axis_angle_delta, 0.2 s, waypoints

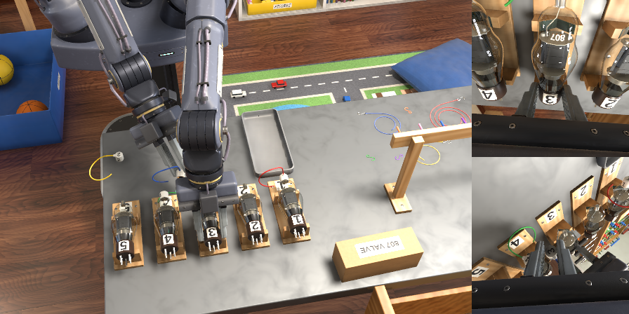R 590 45 876, 66 33 -67, 15 82 55, 17. L 746 90 858, 34 0 -94, 1 100 0, 34. Camera 1323 52 1768, -64 10 -77, 17 99 -1

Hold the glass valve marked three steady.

right position: 0.1 1.9 0.1; rotation: -0.37 -0.90 0.24 8.5; gripper: 0.0
left position: 0.0 -0.1 -0.1; rotation: -0.74 -0.24 -0.63 0.2; gripper: 0.0
